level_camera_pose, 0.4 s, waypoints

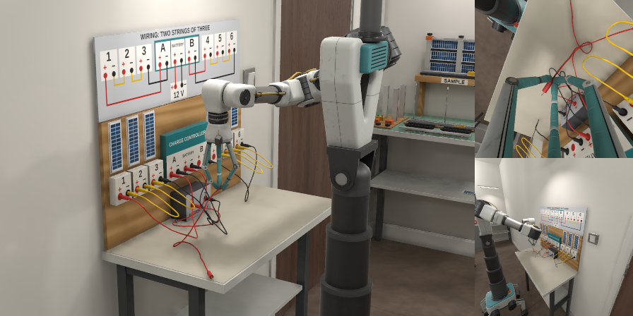R -51 657 2001, 2 100 4, -88 0 48, 4, tips 0 -12 199, 3 3 199, -7 6 198. Base. Camera 1631, 0 27 96, 100 0 0
R487664750502600504412500548004t500500500i500500500m500500500 B500500500

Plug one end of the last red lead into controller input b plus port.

R488658774499600508401500490000t500507498i493495497m506494497
